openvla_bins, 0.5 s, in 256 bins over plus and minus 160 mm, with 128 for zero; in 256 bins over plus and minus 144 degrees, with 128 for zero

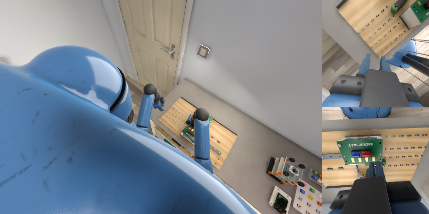R 220 135 779, 1 42 91, -84 -49 23, 8. L 8 4 817, 32 47 82, -5 88 -48, 30. Base. Camera 874, 0 -48 -88

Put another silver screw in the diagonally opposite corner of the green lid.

117 127 142 125 121 115 1 128 128 128 128 128 128 82 128 128 128
